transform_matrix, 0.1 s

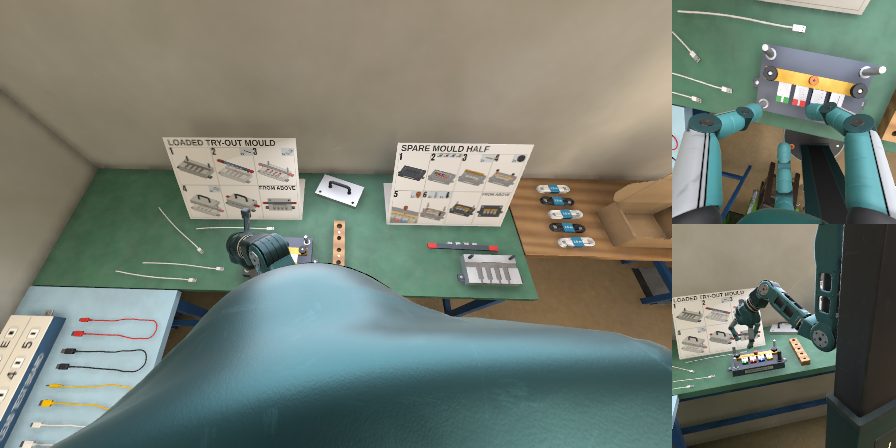R 407 146 154, 24 8 -97, -55 -81 -20, 59, tips 0 -38 153, 32 19 153, -33 19 152. Base. Camera 91 -16 861, 45 -11 -89, -24 -97 0
matrix: 0.801 -0.550 0.238 0.407 -0.581 -0.810 0.081 0.146 0.148 -0.203 -0.968 0.154; gripper: 0.059; thumb: 0.000 -0.038 0.153; index: 0.032 0.019 0.153; middle: -0.033 0.019 0.152
base: 0.000 0.000 0.000

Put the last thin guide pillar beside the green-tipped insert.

matrix: 0.750 -0.594 0.291 0.401 -0.638 -0.766 0.082 0.112 0.174 -0.247 -0.953 0.162; gripper: 0.060; index: 0.033 0.019 0.153
